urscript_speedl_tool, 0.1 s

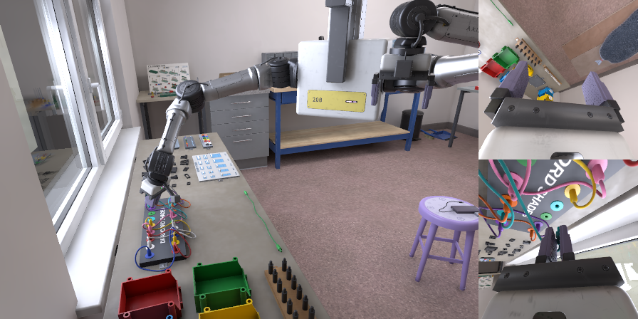R -336 533 957, -37 91 19, -45 0 -89, 10. L 367 152 706, 0 100 0, 87 0 -49, 94. Base. Camera 634, -1 37 93, 100 4 0

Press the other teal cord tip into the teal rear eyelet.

speedl(in_tool([0.041, 0.002, 0.093, 0.00, 0.00, 0.00]), a=5) # right
rq_move(255) # right
speedl(in_tool([0.000, 0.000, 0.000, 0.00, 0.00, 0.00]), a=5) # left
rq_move(0) # left
set_base([0.000, 0.000, 0.00])
